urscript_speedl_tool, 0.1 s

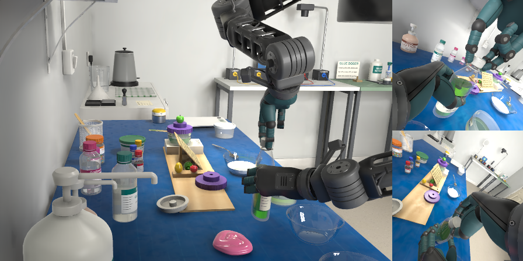R 171 248 882, 0 100 0, 6 0 100, 23, tips 15 24 124, 24 61 125, 6 61 125, -10 43 55. L 168 343 880, -9 46 88, 99 10 5, 33, tips 16 -23 124, 21 -71 125, 4 -71 125, -12 -70 121. Base. Camera 433, 1 25 97, 100 -3 0

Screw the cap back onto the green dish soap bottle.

speedl(in_tool([0.000, 0.000, 0.000, 0.00, 0.00, 0.00]), a=5) # right
rq_move(234) # right
set_thumb([0.000, 0.000, 0.000]) # right
set_index([0.000, 0.000, 0.000]) # right
set_middle([0.000, 0.000, 0.000]) # right
set_ring([0.000, 0.000, 0.000]) # right
speedl(in_tool([0.000, 0.000, 0.000, 0.00, 0.00, 0.00]), a=5) # left
rq_move(207) # left
set_thumb([0.000, 0.000, 0.000]) # left
set_index([0.000, 0.000, 0.000]) # left
set_middle([0.000, 0.000, 0.000]) # left
set_ring([0.000, 0.000, 0.000]) # left
set_base([0.000, 0.000, 0.00])
